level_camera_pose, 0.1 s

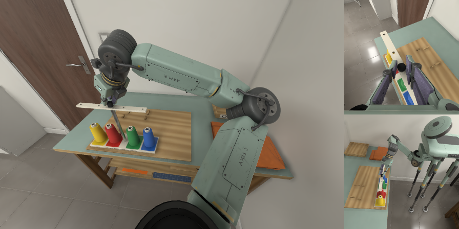R -251 247 384, -53 76 37, 57 0 82, 21. Base. Camera 1310, 0 64 77, 100 0 0
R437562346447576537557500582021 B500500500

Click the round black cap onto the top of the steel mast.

R437562346447576537557500582013
